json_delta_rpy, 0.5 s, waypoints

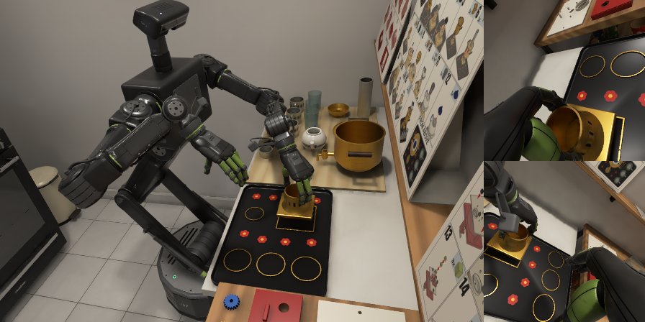R 384 -299 261, 0 0 -100, 100 0 0, 96, tips 15 -12 123, 21 106 124, 4 106 125, -13 107 122, -28 104 102. L 536 -155 109, -1 0 -100, -81 58 0, 64, tips 15 -7 125, 24 -86 126, 6 -86 125, -10 -43 56, -22 -42 51. Base. Camera 806 -960 827, -40 72 -56, 91 41 -12

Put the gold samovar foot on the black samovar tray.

{"right": {"position": {"x": 3.4, "y": -2.1, "z": -2.2}, "rotation": {"roll": 0.1, "pitch": 0.1, "yaw": 0.0}}, "left": {"position": {"x": 2.5, "y": -2.2, "z": 0.4}, "rotation": {"roll": 0.1, "pitch": 0.1, "yaw": 0.5}, "grip": 0.52, "thumb": {"thumb_x": 2.1, "thumb_y": -35.8, "thumb_z": -6.7}, "index": {"index_x": -1.4, "index_y": 17.5, "index_z": -1.7}, "middle": {"middle_x": -0.3, "middle_y": 18.7, "middle_z": -3.9}, "ring": {"ring_x": -0.1, "ring_y": 0.1, "ring_z": 0.1}, "little": {"little_x": 0.4, "little_y": 0.0, "little_z": 0.0}}}
